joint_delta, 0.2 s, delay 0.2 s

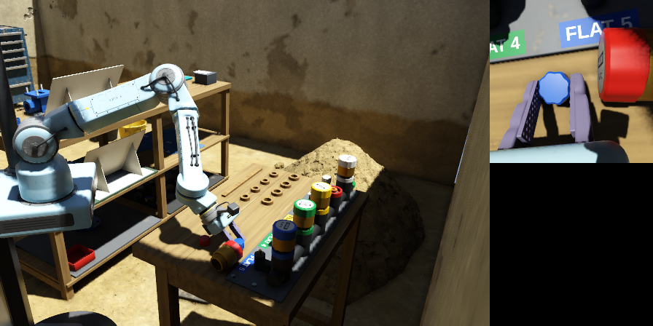R joints -4 65 -48 112 -20 -40 -99, 568 -322 24, 51 -47 -71, -68 -74 0, 30. Torso joints 583. Base. Camera 341 -1201 674, 25 88 -41, 97 -26 3

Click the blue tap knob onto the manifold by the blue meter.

R573418514456337537525492
